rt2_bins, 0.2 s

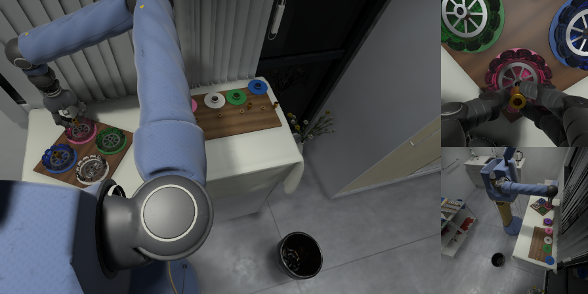R 677 179 1005, 5 0 -100, -38 92 -2, 10, tips 0 -16 176, 15 16 178, -15 17 178. Base. Camera -48 -267 1908, 50 -14 -86, -16 -99 7

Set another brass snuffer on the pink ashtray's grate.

0 128 128 117 128 127 128 255 128 128 128 128 128 128 128 128 128 128 128 128
